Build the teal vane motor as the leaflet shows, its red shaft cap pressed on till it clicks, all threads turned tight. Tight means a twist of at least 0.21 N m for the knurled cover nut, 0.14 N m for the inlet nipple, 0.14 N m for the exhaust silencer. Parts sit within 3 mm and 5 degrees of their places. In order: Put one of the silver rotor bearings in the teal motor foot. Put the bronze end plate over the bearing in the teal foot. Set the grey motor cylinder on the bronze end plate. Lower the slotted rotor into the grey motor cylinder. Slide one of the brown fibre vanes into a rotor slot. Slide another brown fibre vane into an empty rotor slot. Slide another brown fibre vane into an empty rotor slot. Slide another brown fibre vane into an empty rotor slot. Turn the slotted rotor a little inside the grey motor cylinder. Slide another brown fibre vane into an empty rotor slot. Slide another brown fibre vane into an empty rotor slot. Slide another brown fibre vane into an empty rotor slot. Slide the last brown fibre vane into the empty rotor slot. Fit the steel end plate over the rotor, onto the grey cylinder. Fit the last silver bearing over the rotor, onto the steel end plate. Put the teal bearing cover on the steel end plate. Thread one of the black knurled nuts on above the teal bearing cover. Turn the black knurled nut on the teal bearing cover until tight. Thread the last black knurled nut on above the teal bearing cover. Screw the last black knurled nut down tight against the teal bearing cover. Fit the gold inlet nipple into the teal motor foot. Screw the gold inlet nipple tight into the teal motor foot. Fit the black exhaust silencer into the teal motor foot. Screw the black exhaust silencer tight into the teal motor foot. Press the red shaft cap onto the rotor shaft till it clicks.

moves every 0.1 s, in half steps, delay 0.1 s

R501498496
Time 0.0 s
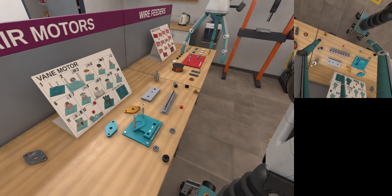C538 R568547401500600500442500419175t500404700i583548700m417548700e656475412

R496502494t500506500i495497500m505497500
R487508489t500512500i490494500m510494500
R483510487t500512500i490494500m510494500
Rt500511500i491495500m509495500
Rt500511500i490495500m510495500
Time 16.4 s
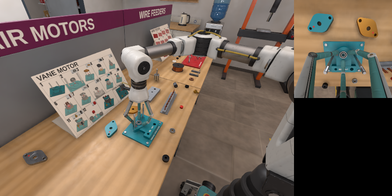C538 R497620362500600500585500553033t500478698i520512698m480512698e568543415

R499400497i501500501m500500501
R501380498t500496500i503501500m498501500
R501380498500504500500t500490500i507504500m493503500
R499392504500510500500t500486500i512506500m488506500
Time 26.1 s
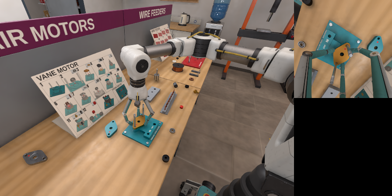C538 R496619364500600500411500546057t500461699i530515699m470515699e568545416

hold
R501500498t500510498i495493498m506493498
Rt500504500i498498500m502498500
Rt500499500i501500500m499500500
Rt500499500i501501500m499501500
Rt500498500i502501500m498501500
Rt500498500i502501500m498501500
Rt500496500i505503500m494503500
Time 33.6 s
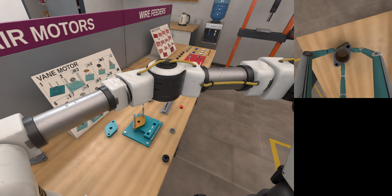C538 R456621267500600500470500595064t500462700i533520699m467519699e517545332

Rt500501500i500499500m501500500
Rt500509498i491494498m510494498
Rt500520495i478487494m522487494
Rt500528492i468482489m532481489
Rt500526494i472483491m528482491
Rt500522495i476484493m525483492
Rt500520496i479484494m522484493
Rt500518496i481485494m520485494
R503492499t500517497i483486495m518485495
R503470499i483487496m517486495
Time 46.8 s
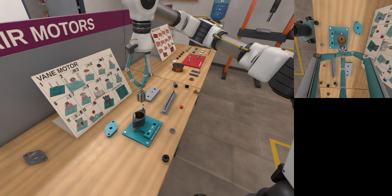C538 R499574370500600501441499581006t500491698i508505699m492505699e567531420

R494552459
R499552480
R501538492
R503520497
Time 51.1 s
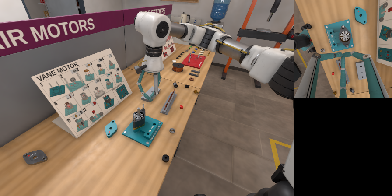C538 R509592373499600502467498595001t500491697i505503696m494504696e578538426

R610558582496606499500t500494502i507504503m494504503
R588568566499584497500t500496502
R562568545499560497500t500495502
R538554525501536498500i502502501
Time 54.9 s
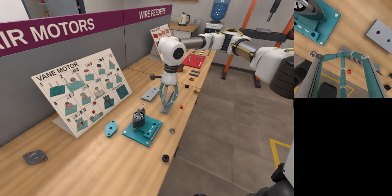C538 R531615391500600500542500591000t500495699i506503700m493504699e610542432

R467390475500590500500
R453402465501620498500
R445420460501640498500
R442436456501650498500e415480487
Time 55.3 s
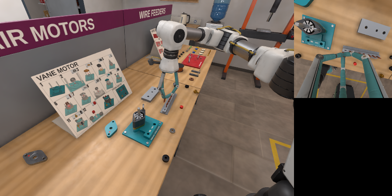C538 R527598388500600500574501567000t500495699i506503700m493504699e603541432

R441450458502654501500e423476483
R441458458502654501500e431474484
R441464458502654501500
R438468455500654500500
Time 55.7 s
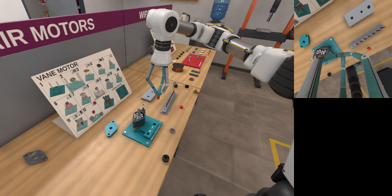C538 R518589382500600500600500492000t500495699i506503700m493504699e589538429

R430472452500654500500
R424478446502652501500i492496496
R423488445502636501500
R427504449501614503500e428490464
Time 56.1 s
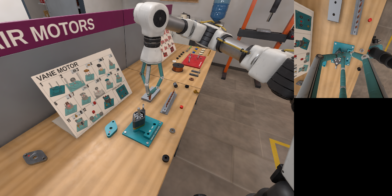C538 R509585376500600500569500428000t500495699i506503700m493504699e576535425

R448534461499578502500e455500477
R471564476499548502500
R489576489
R498570495
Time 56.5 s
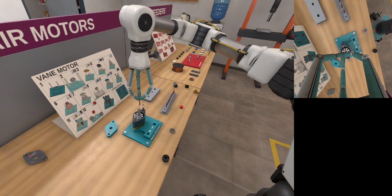C538 R497589368500600500515500401000t500495699i505503699m493504699e566534420

R501546498
R501522496
hold
hold
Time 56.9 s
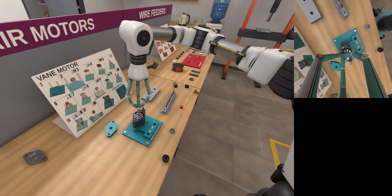C538 R496598368500600500511500401000t500495699i505503699m493504699e567537420

hold
hold
R503498499497500501500
R502500501496498500500
hold
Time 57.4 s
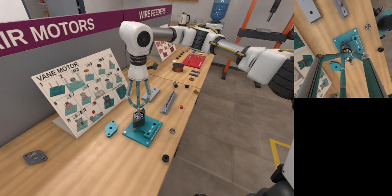C538 R496599368500600499511499401000t500495699i505503699m493504699e567538420

R502502501
R503502499
R503504497i492497497
R503506497
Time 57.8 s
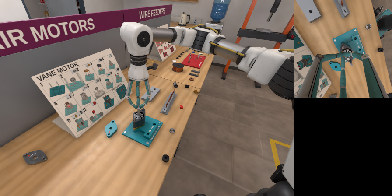C538 R496599368500600498512498401000t500495699i505503699m493504699e568538421

R501506496
R501504498
hold
hold
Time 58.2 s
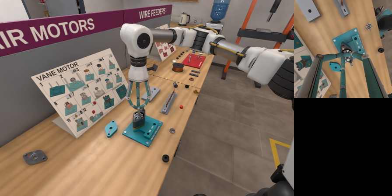C538 R496600368500600498512498401000t500495699i505503699m493504699e568539421

hold
R503506497
R503512497
R503520497
R501522496
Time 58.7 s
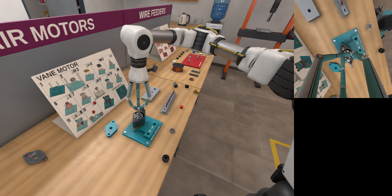C538 R497602368500600498512498401000t500495699i505503699m493504699e568539421

R501522496
R501520496
R501514496i493496498m509497497
Rt500503499i495497499m507498498
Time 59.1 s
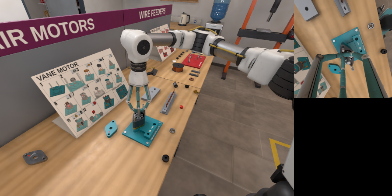C538 R496606368500600498512498401000t500495699i505503699m493504699e568540421

Rt500501499i498499499m502499499
Rt500499500i500500499m499500500
R503498497t500499500i501501499m498500500
Rt500498500m498501500
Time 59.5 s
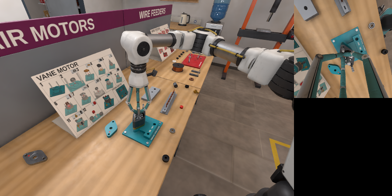C538 R496606368500600498512498401002t500494699i507504699m492505699e568541421

Rt500497500i502501500m498501500
Rt500493500i505503500m495503500
Rt500492500i506503500m495503500
Rm497502500
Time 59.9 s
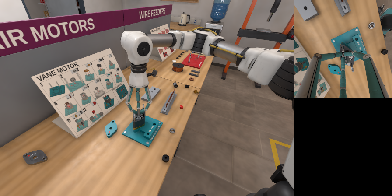C538 R497607368500600498512498401012t500488699i510506699m488507699e568541421

hold
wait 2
R501466498
R501438498t500502500i498499500m502499500
R503416499500496500500t500502499i497498499m504498499
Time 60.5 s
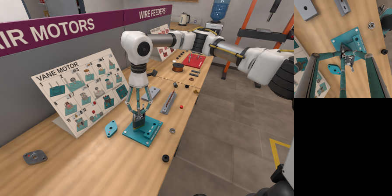C538 R497606368500600498512498401018t500485699i513508699m487508699e568541421

R511418504500488500500t500505499i494497498m507496498
R538434523502452501500t500500501i499500500m501499500
R564454546502412501500t500503499i496498499m504498498
R582474559501378503500t500498501i503501502m497502502
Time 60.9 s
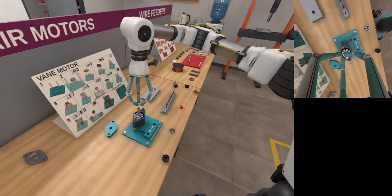C538 R497595368500600498515498401008t500488698i509505698m492505698e569537421

R585490562502360501500m497502501e595502538
R579502556502352501500t500498501
R573508551502350501500i501501500
R568514547502348501500
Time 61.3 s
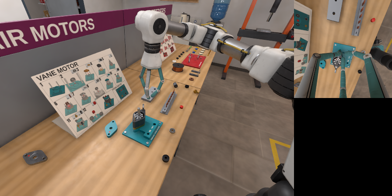C538 R510591378500600499577499436014t500487700i512506700m489507699e582537427

R566518546502348501500
R566522546502346501500
R568528547502348501500
R571540549500350500500
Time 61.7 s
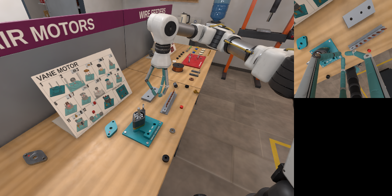C538 R520594386500600500599500513014t500487699i512507699m489507699e595539431

R573552549500358500500
R561560542500380500500e590512504
R544560530502410501500e568510502
R526544516502444501500e540508500
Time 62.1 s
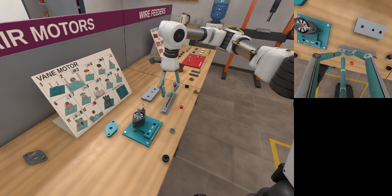C538 R531602394500600500562500579014t500487699i512507699m489507699e610541432

Re522504500
hold
hold
hold
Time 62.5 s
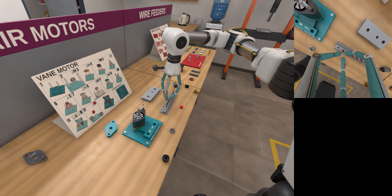C538 R534608397500600500541500591014t500487699i512507699m489507699e615542433

hold
R501508496
R501520496
R501530496
R503534497
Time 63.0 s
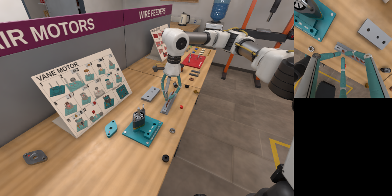C538 R534609397500600500541500591014t500487699i512507699m489507699e615542433

R503534499
R503534499500500500500
R501530498
R501522498
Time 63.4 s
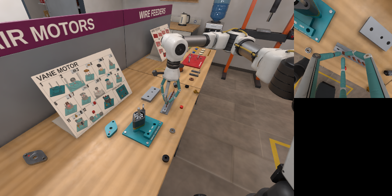C538 R534615397500600500541500591014t500487699i512507699m489507699e615542433

R501514496
hold
hold
Rt500503500i498499500m502499500
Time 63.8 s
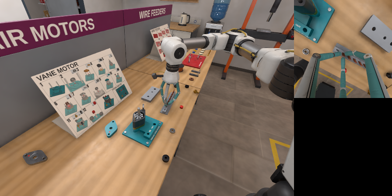C538 R534618397500600500541500591014t500487699i512507699m489507699e615542433

Rt500505500i496498500m504498500
R503498499t500505500i496498500m504498500
Rt500505500i496498500m504498500
Rt500505500i496498500m504497500
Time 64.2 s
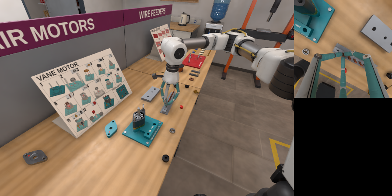C538 R534618397500600500541500591006t500491699i508505699m492505699e615542433

Rt500505500i496497500
Rt500502499i497498499m503498499
Rt500505497i493496496m507496496
hold
